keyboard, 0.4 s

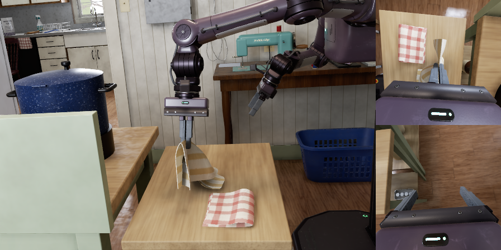R 226 430 1570, -56 83 6, 11 0 99, 110. L -33 352 983, -10 95 -29, -99 -6 15, 2. Camera 1224, -2 29 96, 100 8 0

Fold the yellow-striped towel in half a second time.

L> x2
